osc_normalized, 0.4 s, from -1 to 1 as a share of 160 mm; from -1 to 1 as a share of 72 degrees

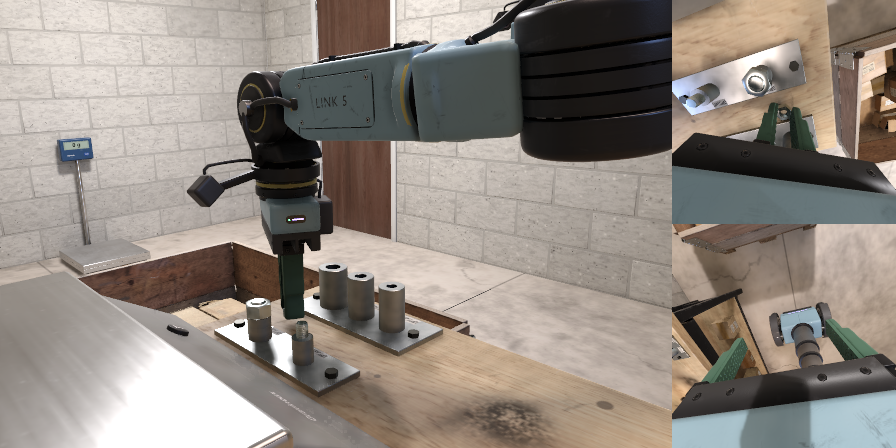R 416 67 216, 0 0 -100, 0 -100 0, 110. L 427 559 26, 1 -1 -100, 87 -49 1, 18. Camera -22 892 251, 72 -65 -24, -67 -74 -3

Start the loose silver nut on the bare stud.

[0.000, 0.000, 0.000, 0.000, 0.000, 0.000, -1.00, -0.057, 0.029, 0.294, 0.001, -0.001, 0.116, 0.81]
